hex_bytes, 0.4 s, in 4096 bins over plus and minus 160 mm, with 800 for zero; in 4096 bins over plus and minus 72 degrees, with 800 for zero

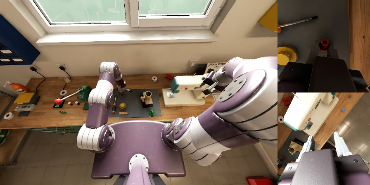R 401 446 304, 24 93 28, 75 1 -66, 56. L -174 842 488, -13 98 13, 39 -7 92, 26. Base. Camera 894, 0 86 52, 100 0 0

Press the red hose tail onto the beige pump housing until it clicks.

8018048028008008006887AD8317D27EA9DE94CD57800800800
